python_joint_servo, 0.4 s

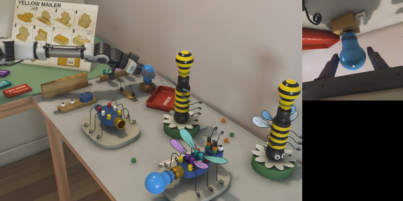R joints -64 75 96 96 -44 -32 -37, 926 85 844, 83 -21 -52, 25 97 -1, 71. Torso joints 609. Base. Camera 135 -984 1493, 52 69 -51, 80 -60 0
arm.servo_j([-1.125, 1.312, 1.672, 1.675, -0.768, -0.561, -0.641])
arm.gripper.move(0.071)
torso.move(0.609)
base.move(0.000, 0.000, 0.000)

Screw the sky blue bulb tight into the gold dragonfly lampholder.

arm.gripper.move(0.066)
